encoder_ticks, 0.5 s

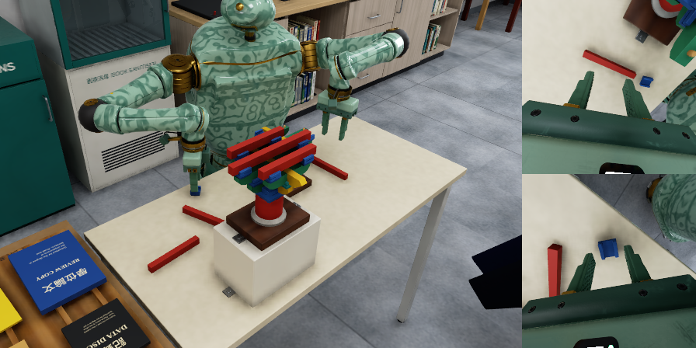R joints 91 67 -72 128 -133 120 132, 439 -287 842, 0 0 -100, -92 39 0, 45. L joints 133 36 -101 109 -102 106 -19, 489 136 951, 0 0 -100, -84 -55 0, 45. Torso joints 172. Base. Camera 1509 -569 1642, -74 34 -57, 40 92 3
3089,2811,1233,3499,535,3411,3546,45,3559,2455,902,3292,882,3254,1830,45,172,0,0,2048

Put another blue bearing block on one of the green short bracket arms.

3061,2811,1232,3494,527,3387,3571,45,3558,2454,902,3291,882,3254,1830,45,172,0,0,2048
